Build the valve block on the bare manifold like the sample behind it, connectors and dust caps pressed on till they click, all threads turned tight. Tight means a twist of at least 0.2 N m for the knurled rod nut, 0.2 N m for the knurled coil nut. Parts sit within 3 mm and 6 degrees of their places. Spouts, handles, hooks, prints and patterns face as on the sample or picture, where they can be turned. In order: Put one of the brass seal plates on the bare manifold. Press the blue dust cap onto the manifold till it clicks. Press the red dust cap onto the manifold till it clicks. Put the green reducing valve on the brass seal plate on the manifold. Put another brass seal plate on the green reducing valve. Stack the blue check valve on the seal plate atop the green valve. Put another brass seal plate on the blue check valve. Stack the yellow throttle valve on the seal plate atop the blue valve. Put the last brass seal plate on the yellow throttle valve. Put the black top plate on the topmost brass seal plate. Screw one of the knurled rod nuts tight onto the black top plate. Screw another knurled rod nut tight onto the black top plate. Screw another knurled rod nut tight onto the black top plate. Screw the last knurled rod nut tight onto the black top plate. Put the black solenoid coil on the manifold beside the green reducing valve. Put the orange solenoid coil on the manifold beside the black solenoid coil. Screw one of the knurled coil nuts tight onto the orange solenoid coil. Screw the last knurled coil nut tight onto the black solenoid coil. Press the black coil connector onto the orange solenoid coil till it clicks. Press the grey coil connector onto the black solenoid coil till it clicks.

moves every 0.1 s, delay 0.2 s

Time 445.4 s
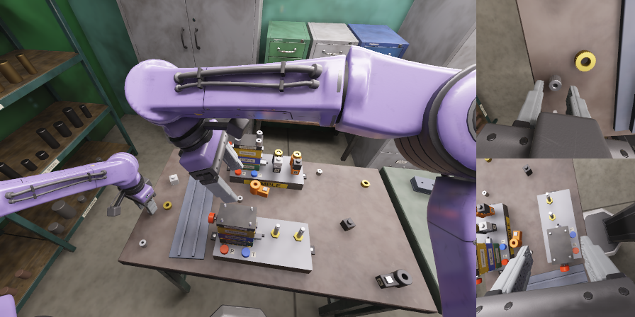C548 R498586310546589494487501401071e551528285 L421659333500600500591500459036e374570272

L500507500
L500514500
L500520500
R502500501500499500465 L500520500500500500464
R509503506500498501500 L500514500
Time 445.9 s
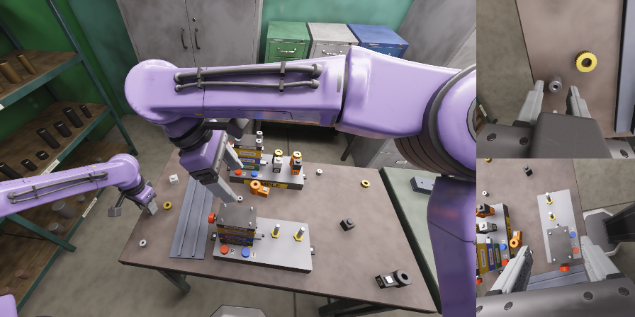C548 R498586310546589494487501401071e551528285 L421661333500600500591500459036e375570273

R518507514500497503500 L501506499
R532513525500495505500 L503496498500498500500
R543517536500493507500e552524519 L507486497500496500500
R551521542500492508500e560532519 L518471494500491500500
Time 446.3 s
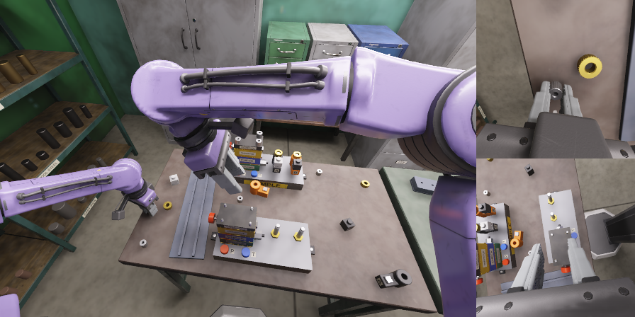C548 R500587312545589495488501401036e554529287 L421665334500600500591500459019e376571275

R555522544501491509500e562537516 L530459489500485500500
R556523543501491509500e560541512 L539453483500480500500
R556524542501491509500e556543507 L544452481500477500500
R555525543500491508500e551545503 L545453480500476500500
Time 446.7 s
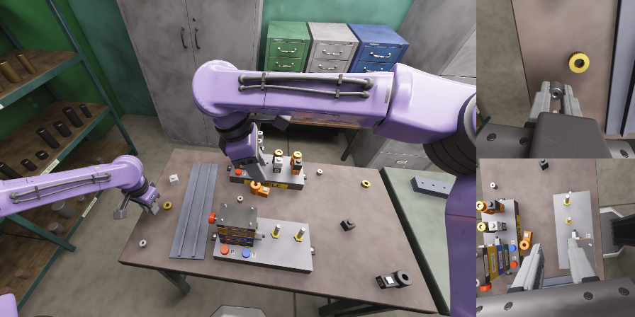C548 R515593324538593499497500400036e572537292 L426658331500600500594500467019e375569273

R555526544500491508500e546547500 L546455481499476500500
R555527543499491508500 L546457481499476500500
R555529542499491508500 L546458481499475500500
R554531541499491508500 L546459480500475500500e522469516
